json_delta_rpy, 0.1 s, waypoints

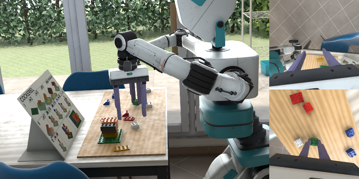R 412 -381 34, 0 0 -100, 75 -66 0, 31. L 424 280 220, 0 0 -100, 99 16 0, 76. Base. Camera 387 1606 733, 1 -95 -30, -100 1 -7

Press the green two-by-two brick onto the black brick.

{"right": {"position": {"x": 9.9, "y": 39.2, "z": 33.5}, "rotation": {"roll": 0.0, "pitch": 0.1, "yaw": 0.0}, "grip": 0.00}, "left": {"position": {"x": -0.4, "y": 0.5, "z": 1.0}}}
